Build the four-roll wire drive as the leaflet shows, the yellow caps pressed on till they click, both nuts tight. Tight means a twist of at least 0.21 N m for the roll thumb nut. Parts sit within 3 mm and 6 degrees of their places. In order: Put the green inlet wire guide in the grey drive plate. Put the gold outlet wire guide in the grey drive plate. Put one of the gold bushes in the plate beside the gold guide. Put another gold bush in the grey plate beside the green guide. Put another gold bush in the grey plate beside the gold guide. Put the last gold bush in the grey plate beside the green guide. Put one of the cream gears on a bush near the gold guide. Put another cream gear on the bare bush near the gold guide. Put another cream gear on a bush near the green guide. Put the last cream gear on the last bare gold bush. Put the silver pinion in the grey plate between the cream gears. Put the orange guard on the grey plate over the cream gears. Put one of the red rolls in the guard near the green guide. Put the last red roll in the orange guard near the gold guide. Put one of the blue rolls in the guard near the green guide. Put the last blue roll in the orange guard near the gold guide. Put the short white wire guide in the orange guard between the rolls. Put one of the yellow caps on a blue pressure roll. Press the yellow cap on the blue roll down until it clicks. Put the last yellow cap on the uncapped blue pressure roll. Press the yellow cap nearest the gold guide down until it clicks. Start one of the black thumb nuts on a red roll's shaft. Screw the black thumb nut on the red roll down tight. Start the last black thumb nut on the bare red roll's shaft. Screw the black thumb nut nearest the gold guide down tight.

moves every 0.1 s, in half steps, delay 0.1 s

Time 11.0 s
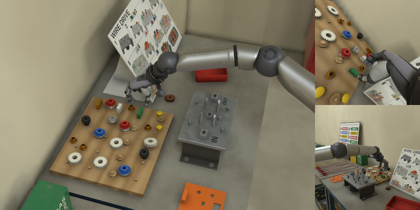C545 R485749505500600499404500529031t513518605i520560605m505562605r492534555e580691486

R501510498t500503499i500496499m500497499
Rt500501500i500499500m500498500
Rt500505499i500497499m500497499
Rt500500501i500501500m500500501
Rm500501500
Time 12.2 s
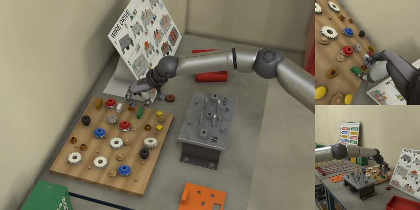C545 R485752505500600500404500529026t513520605i520558605m505559605r492534555e580693486

R504544497t500508498i500497499m500496499r500500499
R502530496t501516495i499491498m500492498r500500498
R503520499t500501500i500499500m500499500r500500501
R501510498500500500500t501506498i500497499m500497499r500500499
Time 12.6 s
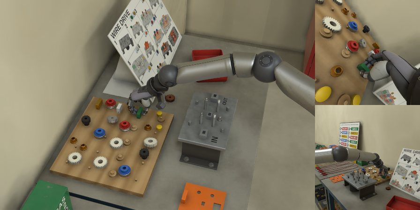C545 R485761505500600500405500530012t513530603i519554604m505554604r492534554e579697486

R501506498t499490503i501503502m500503502r500500502
Rt499490502i501502501r500500501
Rt499489502i501504501
Rt500491501i500503500m500501500
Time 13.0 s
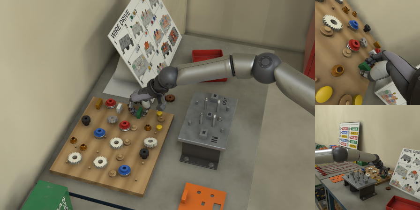C545 R485762505500600500405500530013t513528603i520553605m505554605r492534555e579697486

Rt500493501i500501500m500501500
R503494499t500494501
R503488499t500501501i500497500m500496500
R503488499t500505500i500496500m500495500
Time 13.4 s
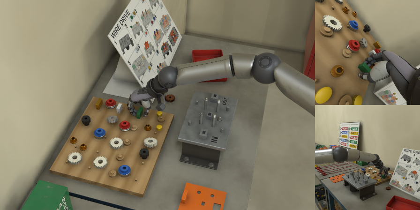C545 R485762505500600500405500530023t512521605i520556605m505556605r492534556e579697486

R501490498t500508499i500496500m500495500
Rt500508499i500496500m500495500
Ri500496500m500497500
Rt500504500i500496500
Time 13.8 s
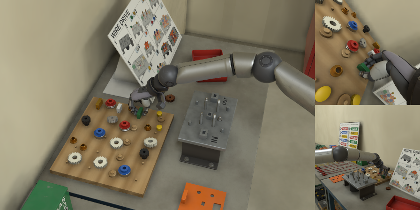C545 R485760505500600500405500530012t512526604i520552605m505550605r492534556e579697486

Rt501504498i499498499m500497498r500500499
Rt501511496i499496498m499494497r500500497
Rt502516494i498494497m499492496
hold
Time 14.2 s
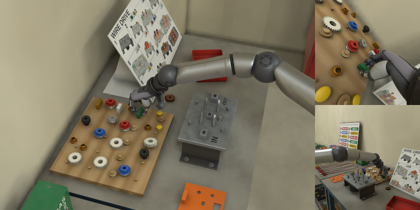C545 R485760505500600500405500530009t513528604i520550605m505549605r492534555e579697486

Ri499493498r500500498
Rt501514495r500500498
Rr500500498
Rr500500498
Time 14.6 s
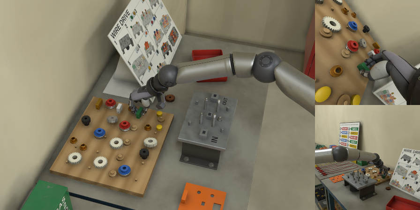C545 R485760505500600500405500530007t513529604i520550605m505548605r492534552e579697486

R502494496
R502476496r500500498
R504454497
R507426495
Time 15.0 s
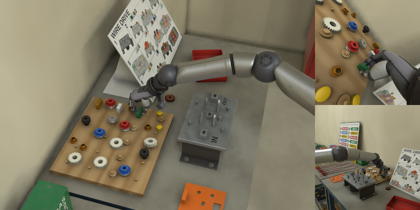C545 R485759505500600500405500530007t513529604i520550605m505548605r492534550e579696486

R516406488r500501498
R536400472e549450527
R556408455
R574422442
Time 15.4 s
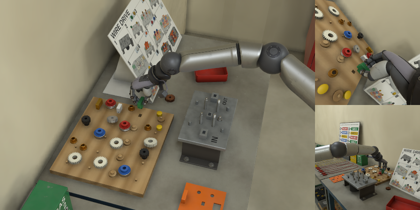C545 R488745503500600500405500530007t513529604i520550605m505548605r492535548e584689489

R585434435t500514495r500501500
R590444430498498499500
R592450427
R593458425499498497500e573510528
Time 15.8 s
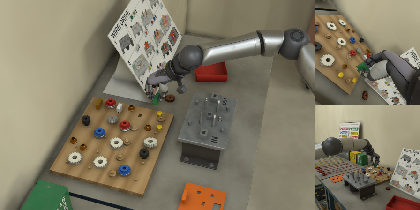C545 R501732492499600500405499530007t512529604i520550605m505548605r492536547e599682495

R594464423
R595470424501498498500
R595476424
R592484427
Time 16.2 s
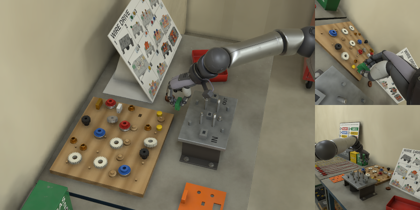C545 R518726479499600500404499529007t512529604i520549605m505548605r492536547e611685500

R584494432
R564512448
R544530465
R522542480
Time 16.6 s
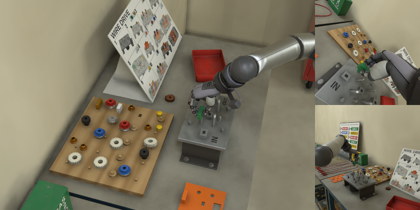C545 R533724468499600501404499529007t512529604i520549605m505548605r492536547e619690502

R509544491
R502530496
R501514498498498499500
hold
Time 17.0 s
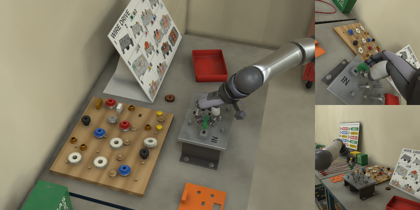C545 R536731466500600500404500529007t512529604i520549605m505548605r492536547e620693503

hold
hold
R499498497
hold
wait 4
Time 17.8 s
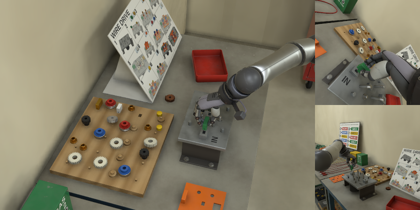C545 R536732466500600500404500528007t512529604i520549605m505548605r492536547e620693503

hold
hold
R498500499
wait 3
R498502499501498503500
R496504500500496504500
R496506500500494504500
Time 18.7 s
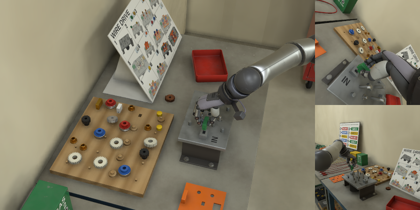C545 R535732466500600500404500528007t512529604i520549605m505548605r492536547e620693503

R497508501500494504500
R498512499
R499518497
R499516497499498502500
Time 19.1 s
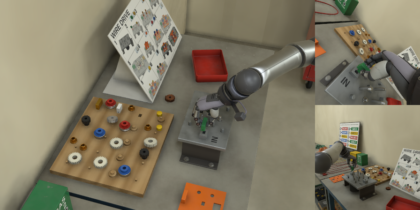C545 R535734466497600500403497524007t512529604i520549605m505548605r492536547e621695504

R501512498
R501508498
R501506498
R499508497
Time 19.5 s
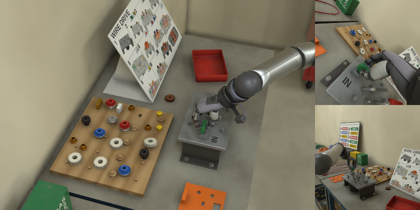C545 R535736466496600499403497524007t512529604i520549605m505548605r492536547e622697504

R498510499
hold
hold
hold
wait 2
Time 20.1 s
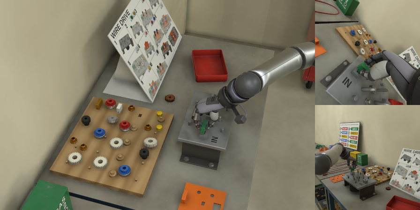C545 R535736466496600499403496524007t512529604i520549605m505548605r492536547e622697504

R502504496502502501500
R502500496505502503500
R502500496
hold
R499502497
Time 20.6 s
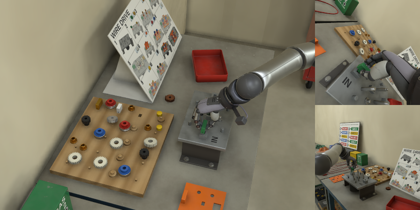C545 R535736466494600501403494524007t512529604i520549605m505548605r492536547e622697504

hold
hold
R500504496
hold
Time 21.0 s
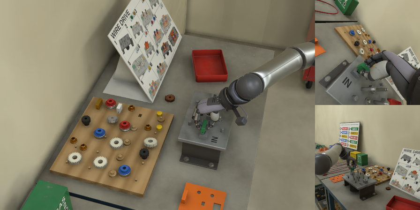C545 R535736466494600501403494524007t512529604i520549605m505548605r492536547e622697504

R502504496
R503504499
hold
R502504501
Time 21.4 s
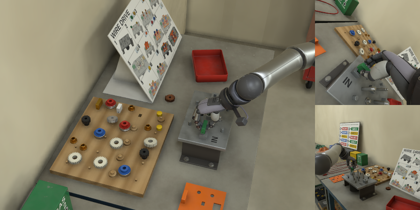C545 R535736466494600502403494524007t512529604i520549605m505548605r492536547e622697504

R500504500
R499504502
R497504501
R498506499
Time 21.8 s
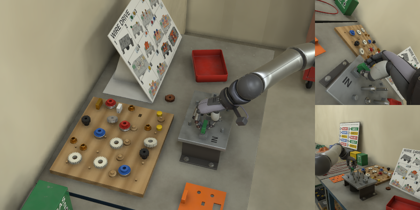C545 R535736466494600501403494524007t512529604i520549605m505548605r492536547e622697504

R499506497
hold
hold
hold
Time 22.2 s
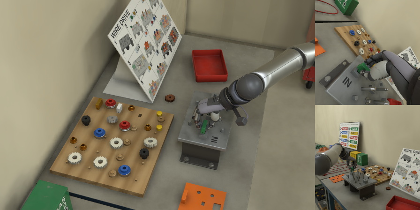C545 R535736466494600501403494524007t512529604i520549605m505548605r492536547e622697504

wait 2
R499502497502502496500
R499500497
R499500497502502496500
hold
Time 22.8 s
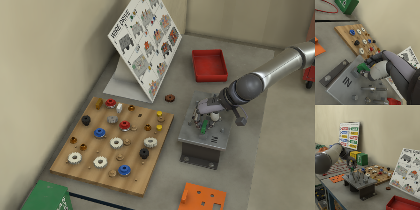C545 R535736466495600502403495525007t512529604i520549605m505548605r492536547e621696504

R498502499
R496502498t502514495i499493497m500493497
R497502496
R498502495
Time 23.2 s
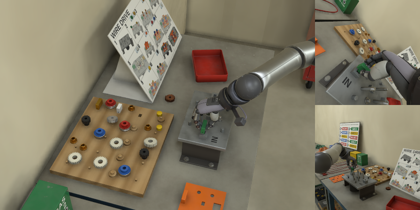C545 R535736466496600502403495525007t512529604i520549605m505548605r492536547e621695504

R501504494
R505504496
R505504498
R504504500
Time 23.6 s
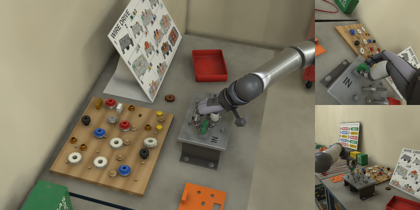C545 R535736465496600503403495525007t512529604i520549604m505548605r492536547e620695503

R502504501
R499504502
hold
R497504501
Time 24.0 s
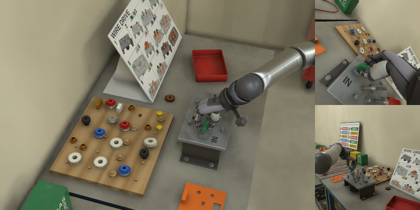C545 R535736466496600503403495525007t512529604i520549604m505548605r492536547e621696504

hold
R499506497
hold
hold
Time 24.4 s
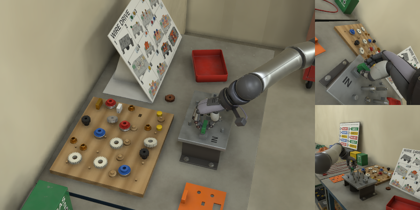C545 R535736466496600502403495525007t512529604i520549604m505548605r492536547e621696504

hold
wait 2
R498502499
R500500500
R501500498
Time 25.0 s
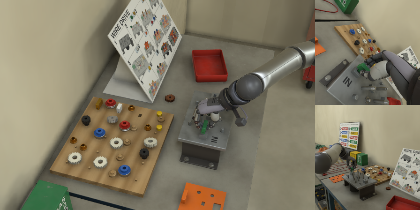C545 R535736466496600502403495525007t512529604i520549604m505548605r492536547e621696504

hold
R500498496
hold
R497496496
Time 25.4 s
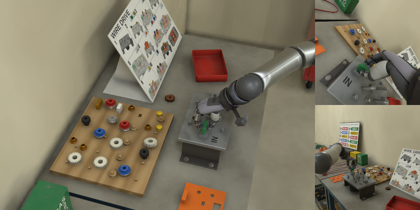C545 R535736466496600502403495525007t512529604i520549604m505548605r492536547e621696504

R496496498
hold
R498500499
R498502499
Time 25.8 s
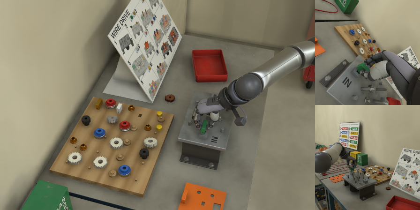C545 R535736466496600502403496525007t512529604i520549604m505548605r492536547e621695503

R498504499
R499504497
R501504498
hold
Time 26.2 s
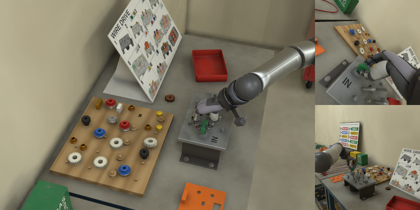C545 R534736466496600502403495525007t512529604i520549604m505548605r492536547e620695503

hold
R503500499
R504500502
hold
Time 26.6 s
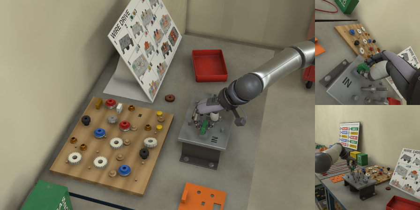C545 R535736466496600502403495525007t512529604i520549604m505548605r492536547e621695504

R503498499
R503498499
R504496497
R502494496
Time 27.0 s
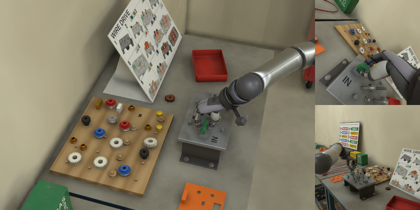C545 R535736466496600502403496525007t512529604i520549604m505548605r492536547e621696504

hold
R500500496
hold
R501504498
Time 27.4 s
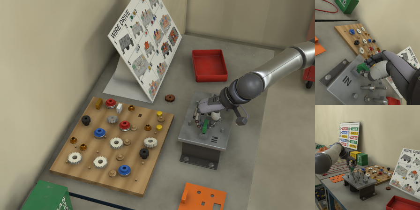C545 R536735466496600502403495525007t512529604i520549604m505548605r492536547e621696504

R501504498
R501504498
R499504497
R499504497
